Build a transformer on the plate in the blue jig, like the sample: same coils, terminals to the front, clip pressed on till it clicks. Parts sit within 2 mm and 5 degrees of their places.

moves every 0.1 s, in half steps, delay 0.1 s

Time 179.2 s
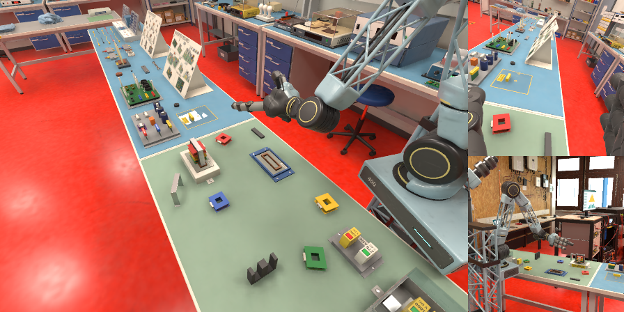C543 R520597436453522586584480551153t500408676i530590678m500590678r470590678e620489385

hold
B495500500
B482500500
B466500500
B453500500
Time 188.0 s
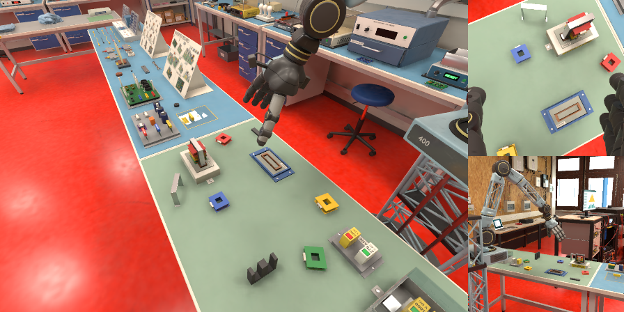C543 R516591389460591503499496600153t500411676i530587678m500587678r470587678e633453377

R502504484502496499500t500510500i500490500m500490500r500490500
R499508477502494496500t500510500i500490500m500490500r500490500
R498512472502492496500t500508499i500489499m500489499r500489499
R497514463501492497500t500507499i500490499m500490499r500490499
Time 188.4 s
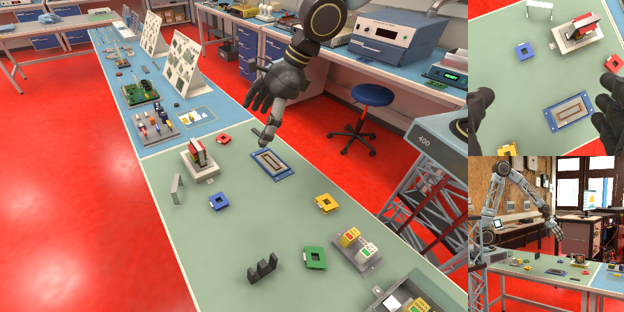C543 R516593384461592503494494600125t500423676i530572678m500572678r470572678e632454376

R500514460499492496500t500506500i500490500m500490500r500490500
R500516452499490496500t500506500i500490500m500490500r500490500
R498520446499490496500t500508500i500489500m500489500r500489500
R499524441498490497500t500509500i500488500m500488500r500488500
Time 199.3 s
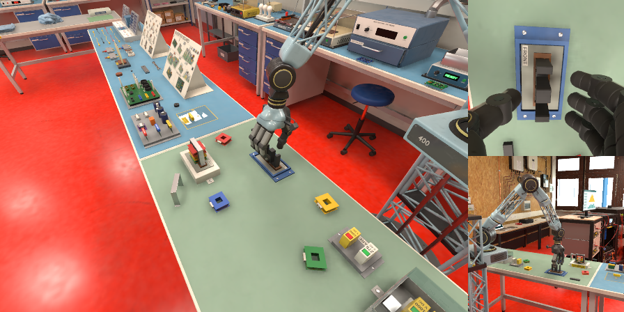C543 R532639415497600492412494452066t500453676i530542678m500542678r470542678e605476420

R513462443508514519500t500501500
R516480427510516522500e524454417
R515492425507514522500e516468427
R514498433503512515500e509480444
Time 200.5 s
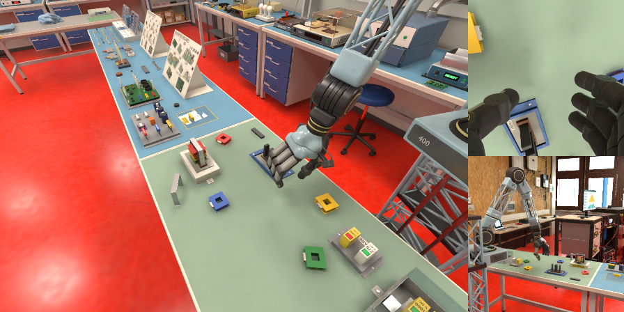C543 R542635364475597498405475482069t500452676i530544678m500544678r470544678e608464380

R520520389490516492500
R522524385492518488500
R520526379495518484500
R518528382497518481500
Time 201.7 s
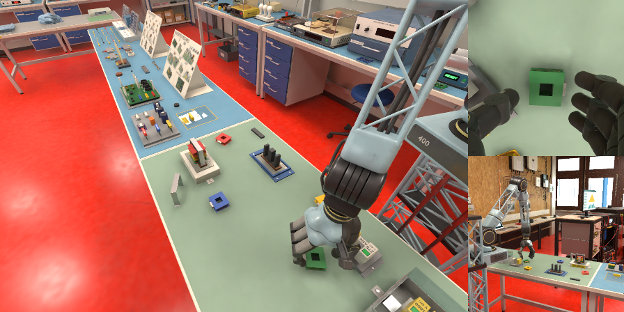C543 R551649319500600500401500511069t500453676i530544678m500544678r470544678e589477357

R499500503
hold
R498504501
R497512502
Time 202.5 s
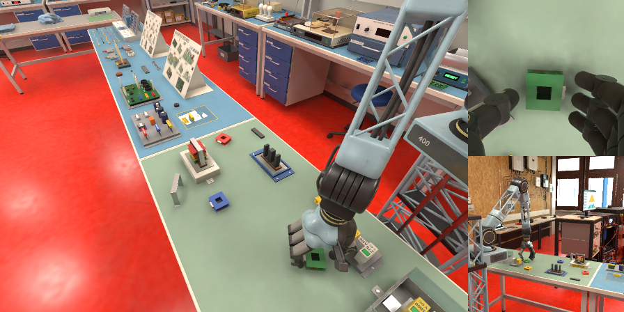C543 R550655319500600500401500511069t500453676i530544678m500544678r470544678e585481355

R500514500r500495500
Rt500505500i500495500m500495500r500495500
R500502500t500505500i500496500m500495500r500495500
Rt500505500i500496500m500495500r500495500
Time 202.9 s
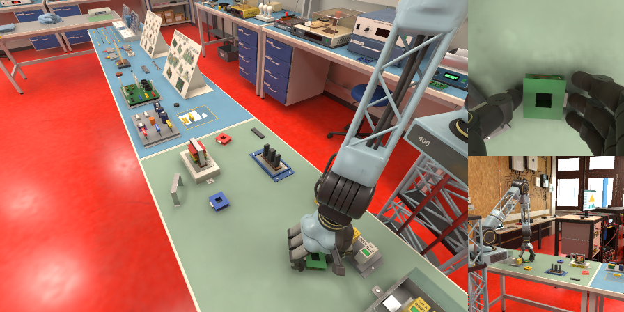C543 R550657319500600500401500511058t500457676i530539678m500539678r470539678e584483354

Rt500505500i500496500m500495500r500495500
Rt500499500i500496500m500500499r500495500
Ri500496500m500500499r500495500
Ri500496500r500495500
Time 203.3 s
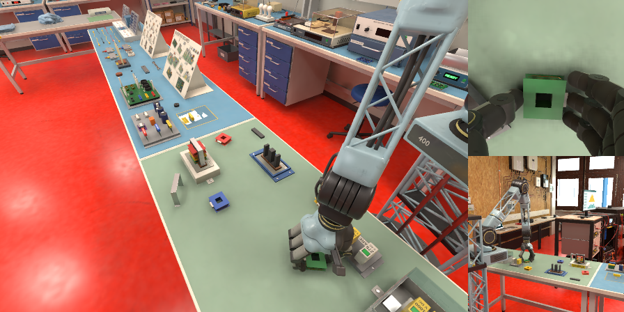C543 R550657319500600500401500511056t500459676i530534678m500538678r470533678e584483354

Ri500496500m500500501r500495500
Ri500496500r500495500
Rt500501500i500501500r500499500
R501498502t500508499i500498500m500497499r500498499
R501492502t500513498i500496499m500494499r500495499
R501480502498504501500t500516497i500493498m500493498r500493498
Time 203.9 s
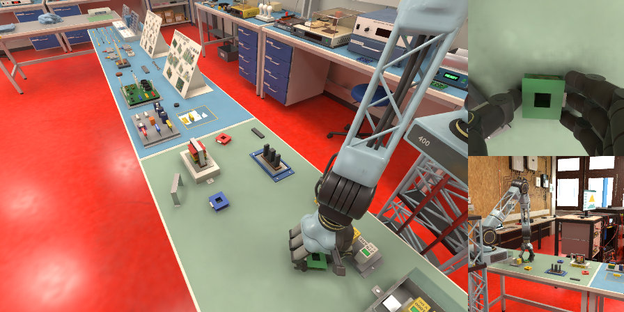C543 R550657320500600500401500511054t500460676i530532678m500537678r470531678e584482354

R499466506498514501500t500514497i500492498r500492498
R497456514498526504500t500515497i500491498m500492499r500490498
R495450532496538508500i500491498
R495450551493550512500
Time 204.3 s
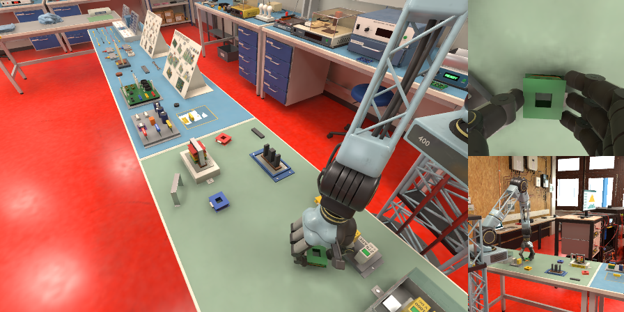C543 R549649322497600498404497528052t500461676i530531678m500536678r470530678e591476356

R493452572491560515500
R490456586488564518500
R487460597488566518500
R486466605487568516500
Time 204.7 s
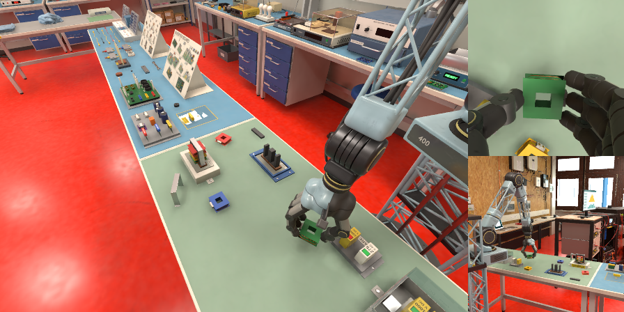C543 R547640339483598495427491567052t500461676i530531678m500536678r470530678e604466361

R485470608488570510500
R485472611488570508500
R483476612489570505500
R484480614488570503500
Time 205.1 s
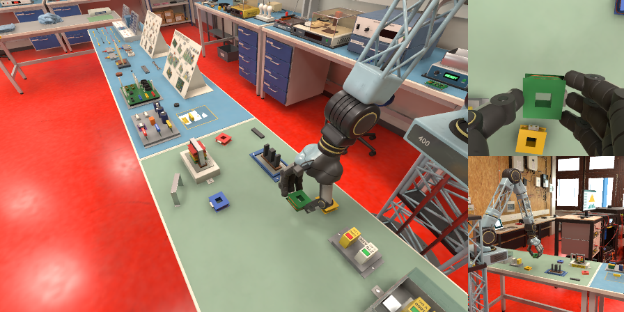C543 R543634362475597497469495595052t500461676i530531678m500536678r470530678e610462370

R482482615488570503500
R482484615488570503500
R483488612487568499500e501502542
R482492610488570493500e492506539
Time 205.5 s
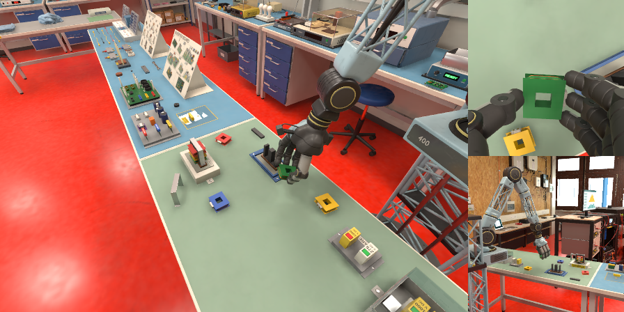C543 R540631382473596501514503599052t500461676i530531678m500536678r470530678e612462380

R481496609487570487500e479514526
R481500599487568480500e466520513
R481506587489566476500e452528508
R483510576491560475500e446534505
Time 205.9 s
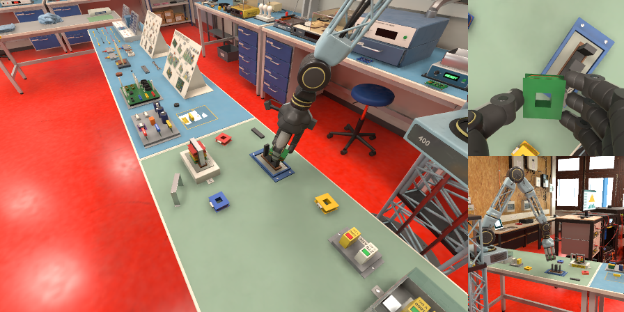C543 R537631404485599502560508580052t500461676i530531678m500536678r470530678e606465385

R489514555493550478500
R492516534495540484500
R495514518497528492500
R498510508501516497500
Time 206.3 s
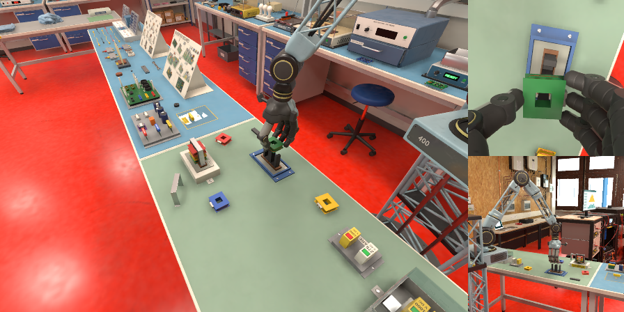C543 R534634415499600500584501554052t500461676i530531678m500536678r470530678e597471386

R501504502502506499500
hold
R500500500500500500500
hold
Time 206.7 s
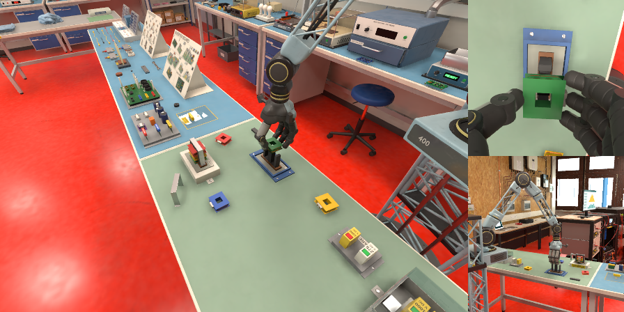C543 R534635415500600500587500550052t500461676i530531678m500536678r470530678e596472385

R502502499
R502510499
R502516499
R502516499
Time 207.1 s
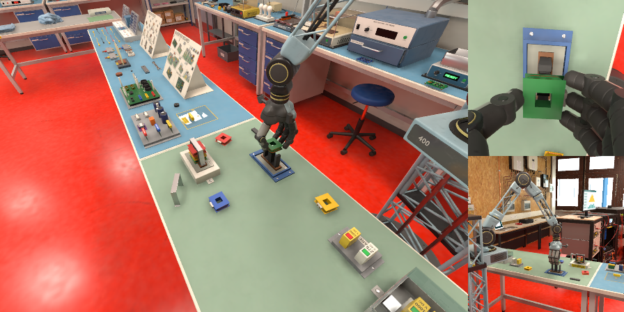C543 R535637415500600500587500550052t500461676i530531678m500536678r470530678e595473386

R500514500
R500514500
R500518500
R500526500
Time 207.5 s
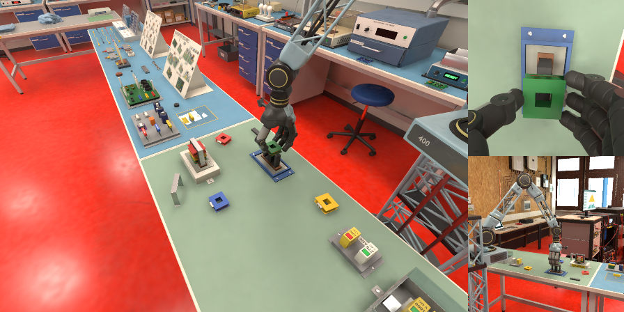C543 R535640415500600500587500550052t500461676i530531678m500536678r470530678e592475386

R500532500
R500536500
R500534500
R502534499
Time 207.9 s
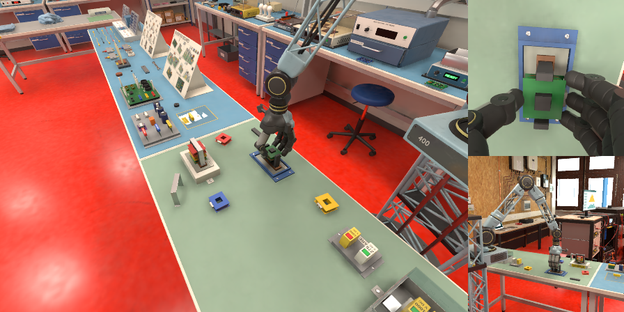C543 R535647415500600500587500550052t500461676i530531678m500536678r470530678e587479388

R500530500
R500520500
R500508500
hold
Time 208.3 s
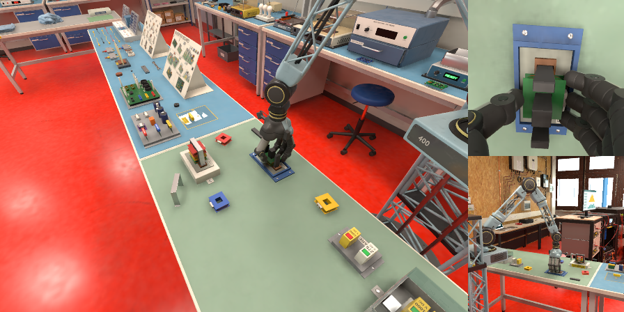C543 R534652415500600500587500550052t500461676i530531678m500536678r470530678e584482389

hold
R500500500
hold
Rt500509498i500495499m500496499r500494498
Rt500502500i500499500m500499500r500499500
Rt500499500i500501500m500501500r500501500
hold
Rt500499500i500501500m500501500r500501500
Ri500501500m500501500r500501500
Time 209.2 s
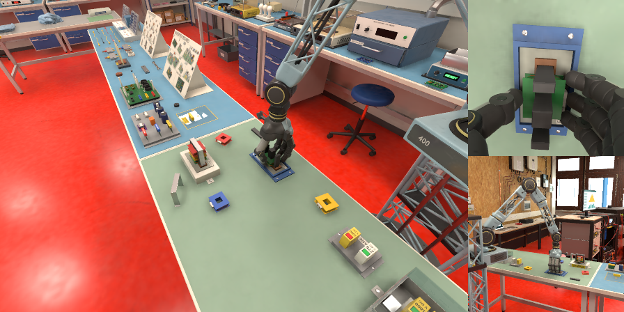C543 R535652415500600500587500550056t500458676i530533678m500537678r470532678e584482389

Rt500496500i500504500m500504500r500505500
Rt500492500i500511500m500507500r500510500
R500498500i500511500m500507500r500512500
R500494500t500496500m500504500
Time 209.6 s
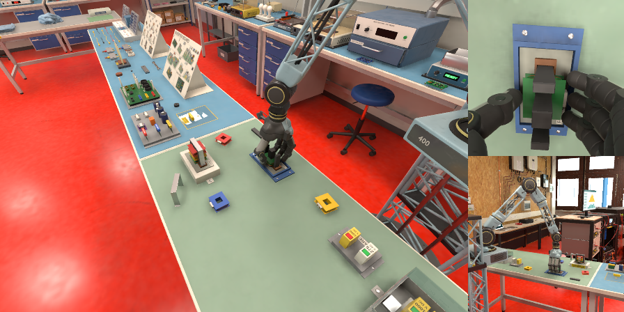C543 R535652415500600500587500550067t500453676i530541678m500543678r470540679e585481389

R500486500t500500499
R500472500t500502500
R500454500
R503436501500498500500t500501500
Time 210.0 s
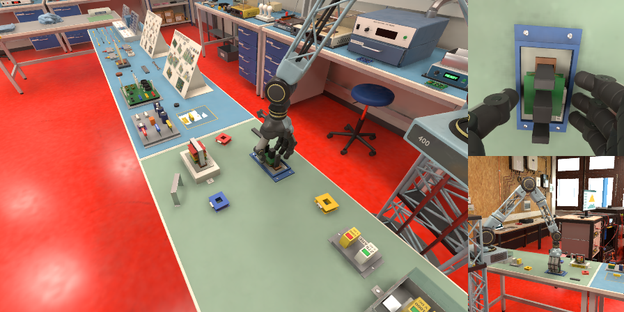C543 R534648415500600500587500550068t500453676i530544678m500544678r470544678e588478387

R502424499500494500500e553458489
R508440490503472505500
R517468479506444513500
R527490465509424518500
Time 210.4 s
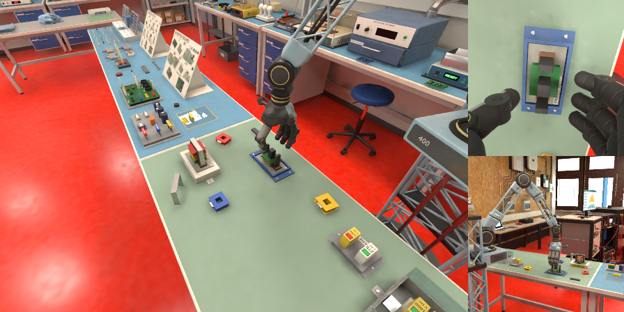C543 R536635413495600501575503566067t500453676i530544678m500544678r470544678e599470386

R535496458513418520500
R539498450515418519500
R542502444516416513500
R545504441516416506500
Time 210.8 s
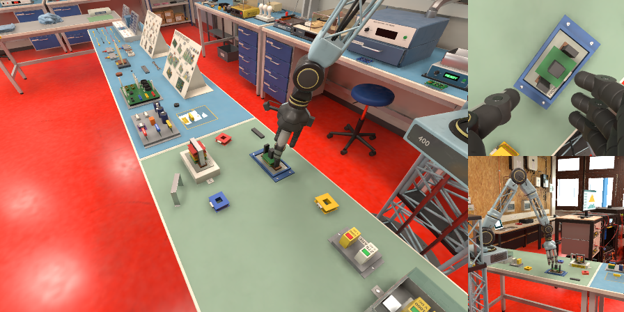C543 R542635405482598504531502595067t500453676i530544678m500544678r470544678e609464388

R544508440514416500500
R543508438513416494500
R544510440513416491500
R544512440513416491500
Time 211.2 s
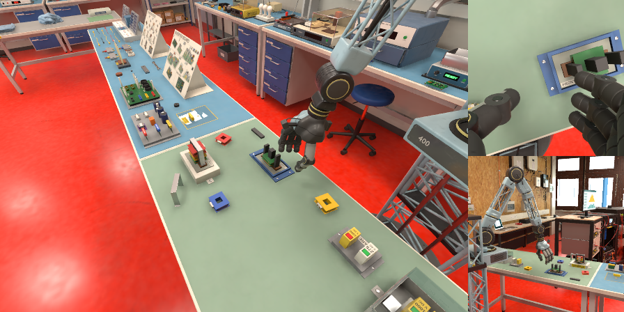C543 R552636392480598502470492595067t500453676i530544678m500544678r470544678e612462386

R545514437512416492500
R543516438511416491500e494502502
R542518441509416489500e489506505
R541520442507416486500
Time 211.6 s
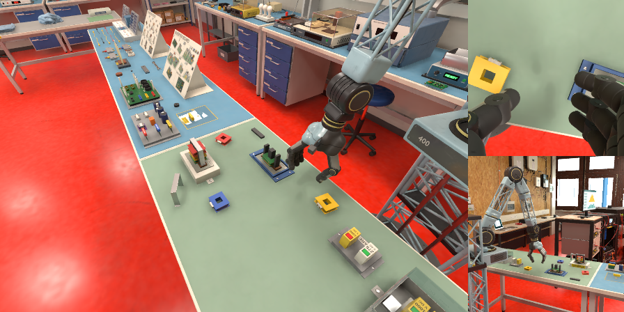C543 R561639379486599500420488559067t500453676i530544678m500544678r470544678e611462384

R539522443506416484500
R535526451506418487500
R531528456504422488500
R523528463503434491500
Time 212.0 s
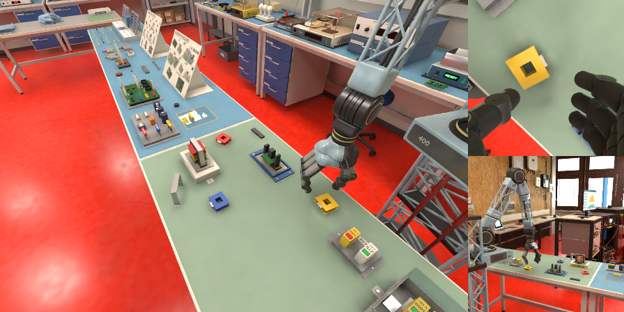C543 R570645367496600500400496495067t500453676i530544678m500544678r470544678e605466385

R515524476501446494500
R510520486499462496500
R506514494499476498500
R502508499500488500500
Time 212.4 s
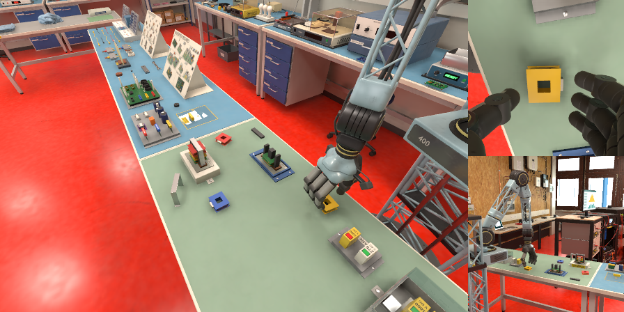C543 R572649364500600500406500467067t500453676i530544678m500544678r470544678e600469385

hold
R500500500
hold
hold
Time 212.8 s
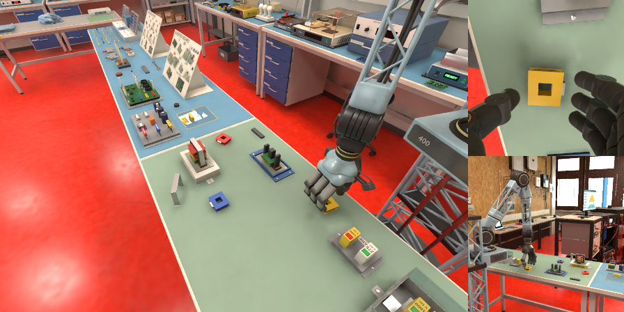C543 R572649364500600500407500464067t500453676i530544678m500544678r470544678e600469384

R500506500
R499516498
R499528498
R499534498t500501500i500499500m500499500r500499500
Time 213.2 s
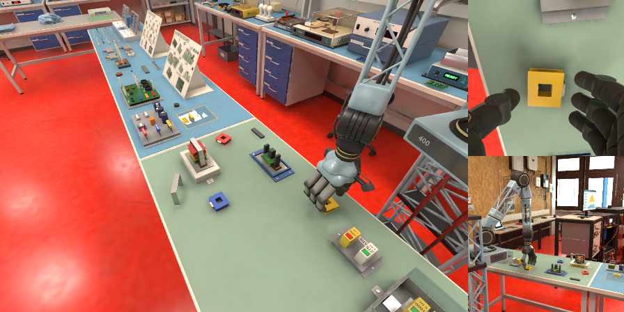C543 R572652364500600500407500464067t500453676i530544678m500544678r470544678e596471381

R500530500t500504500i500496500m500495500r500495500
R500520500t500505500i500495500
R500510500t500505500i500495500m500495500r500495500
Rt500505500i500495500m500495500r500494500
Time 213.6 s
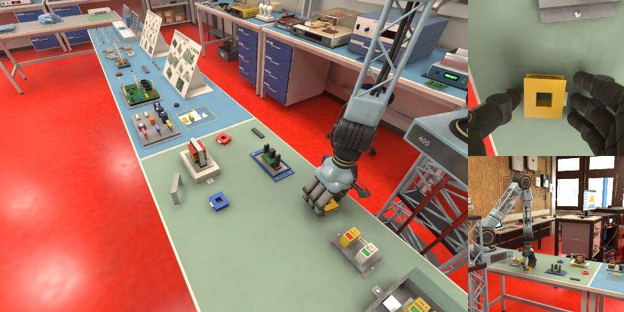C543 R572657363500600500407500464060t500457676i530540678m500540678r470540678e592474376

Rt500505500i500495500m500495500r500494500
Rt500505500i500495500m500495500r500494500
Rt500501500i500495500m500500499r500494500
Ri500495500m500501500r500494500
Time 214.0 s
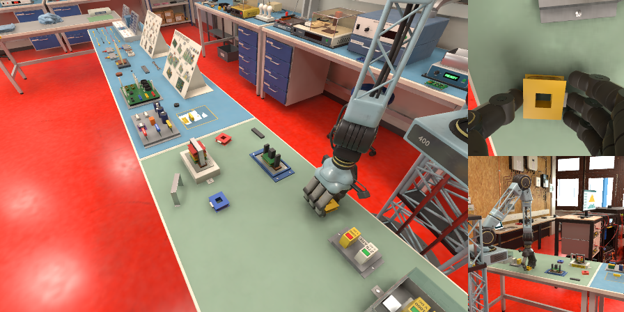C543 R572657364500600500407500464054t500459676i530535678m500537679r470534679e592474376

Ri500495500r500494500
Ri500495500r500499500
Rt500503500i500499500m500498500r500498499
Rt500509498i500498499m500495499r500496498
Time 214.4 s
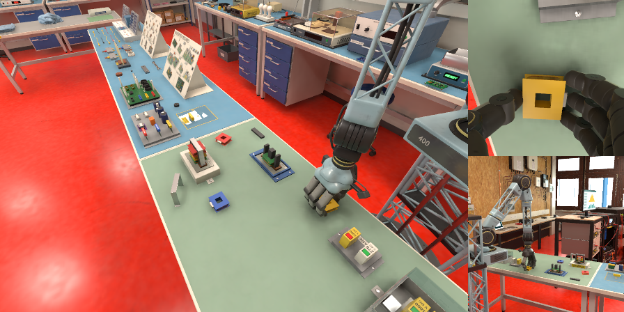C543 R572657363500600500407500464056t500459676i530531678m500538678r470531679e592474376

Rt500515497i500495499m500493499r500492498
R500494500t500516496i500493498m500493498r500492498
R500486500500502500500i500492498m500493498r500491498
R499474503500510500500t500515497m500492499e525484538
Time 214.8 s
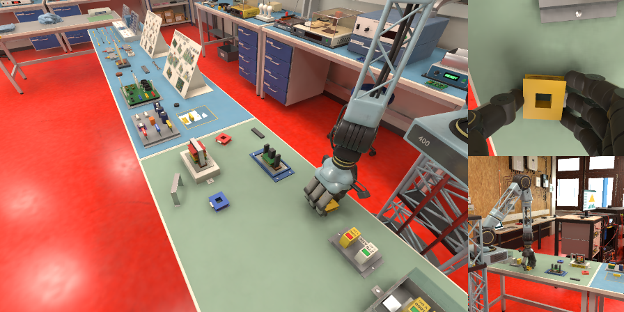C543 R572656364500600500407500464052t500461676i530532678m500536678r470531678e593473377

R498464504500520500500m500492499e536478543
R492456513498536501500e544472538
R487454520498550504500e550470525
R478456532496564508500e552470516
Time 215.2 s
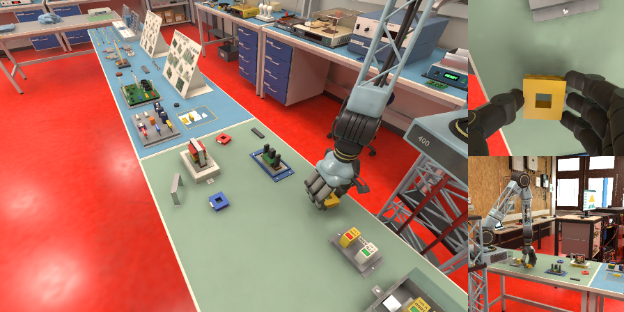C543 R571648366498600500401498488052t500461676i530532678m500536678r470531678e601468384

R473458542495574511500e551472505
R467462551494582513500e547474498
R463466556494584516500e539480493
R459472558493584514500e529486497
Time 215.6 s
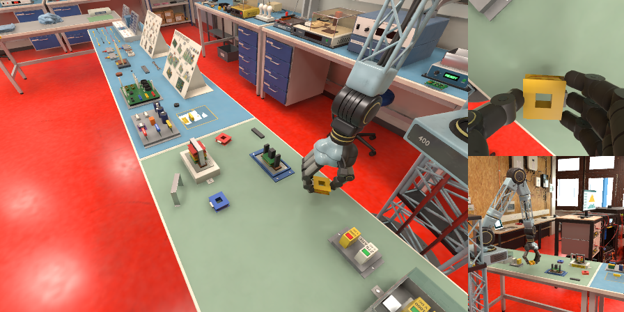C543 R565641374491600499407491536052t500461676i530532678m500536678r470531678e611463385

R458474559492584513500e522490500
R457478562489586509500e513496506
R456480565488586510500
R455484563487584509500
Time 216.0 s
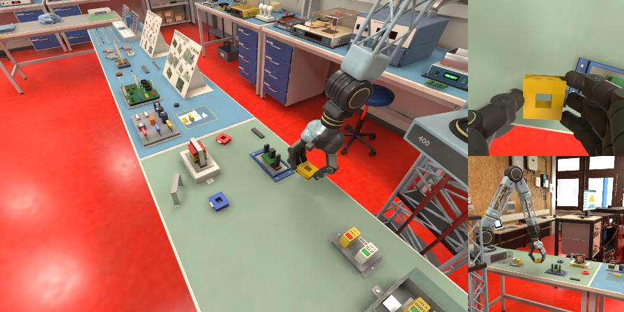C543 R556636387483598501447490584052t500461676i530532678m500536678r470531678e614461387

R457486562487584509500
R455488563486586507500
R456490560485586503500
R458494559485584496500
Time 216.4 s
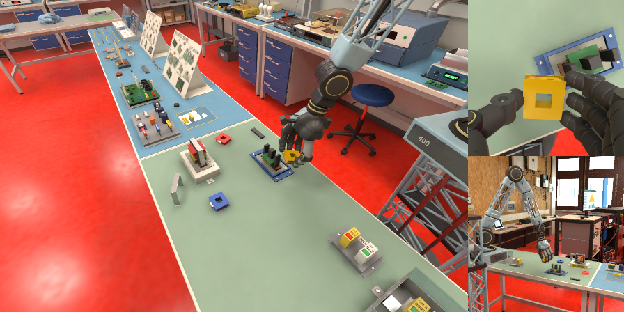C543 R546633400479598503507498600052t500461676i530532678m500536678r470531678e612463389

R457498558483584489500
R461500550485580484500
R467502544487574480500e447530492
R473504532491562482500e451528491
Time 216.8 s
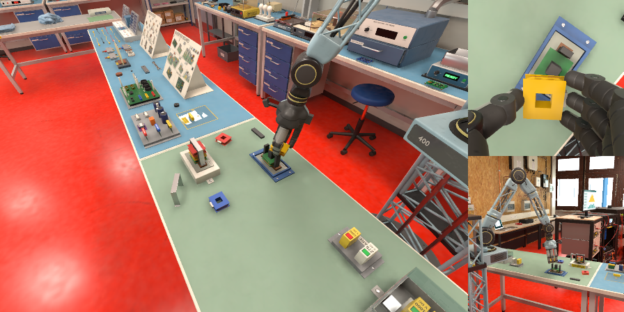C543 R538633411490599502562505578052t500461676i530532678m500536678r470531678e603467388

R481506522495552484500e460526490
R490506514498538489500e472518490
R496504505499524496500e485510491
R499502503500512500500
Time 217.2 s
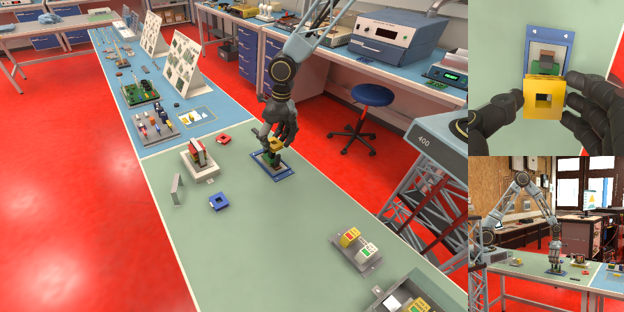C543 R535634415500600500585500552052t500461676i530532678m500536678r470531678e597471386

hold
hold
hold
R499508498
R498518497501498497500
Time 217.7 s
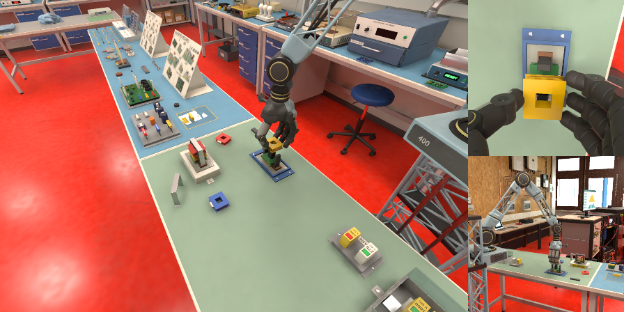C543 R535635415500600500587500549052t500461676i530532678m500536678r470531678e596472386

R498522497
R499518498
R500514500
R500514500
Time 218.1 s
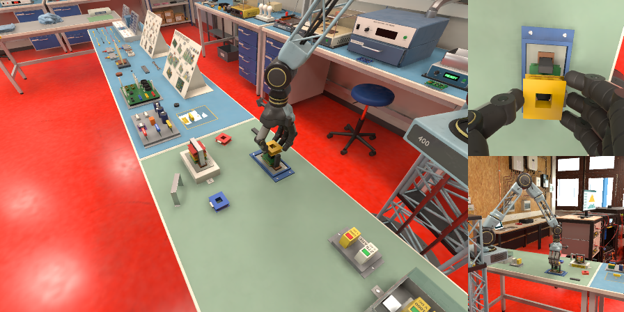C543 R534639415501600500587499550052t500461676i530532678m500536678r470531678e593474386

R500522500
R500528500
R500532500
R500530500
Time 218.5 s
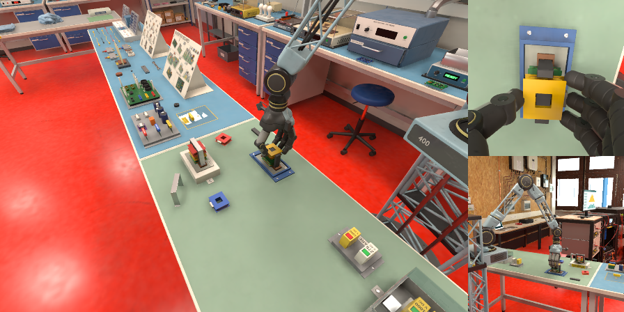C543 R534644415501600500587499550052t500461676i530532678m500536678r470531678e589477387

R500520500
R500510500
R500502500
hold
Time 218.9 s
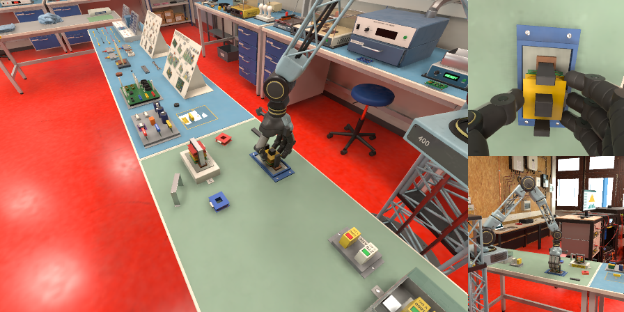C543 R534648415501600500587499550053t500461676i530532678m500536678r470531678e587479388

hold
Rt500508498i500496499m500496499r500496499
Rt500499500i500499500m500499500r500499500
Ri500501500m500501500r500501500
hold
R500498500t500500499i500502500m500502500r500501500
Rt500499500r500502500
Rt500495500i500505500m500505500r500506500
Rt500491500i500511500m500508500r500512500
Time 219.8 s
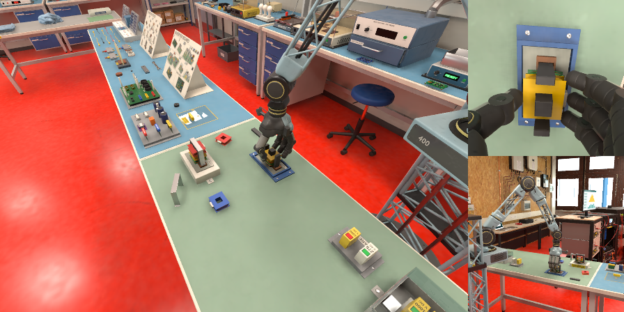C543 R534648415501600500587499550057t500458676i530534678m500538678r470533678e587479388

Rt500493500m500506500
Rt500497500m500503500
R500494500t500501500
R500486500
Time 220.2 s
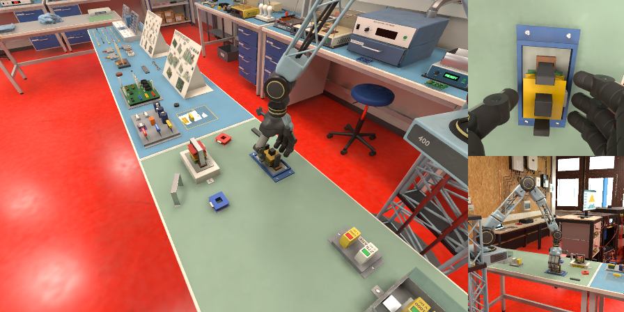C543 R534648415501600500587499550069t500452676i530544678m500544678r470544678e587479388

R502468499
R500450500501500502500
R496436505502498506500
R486434512504494514500
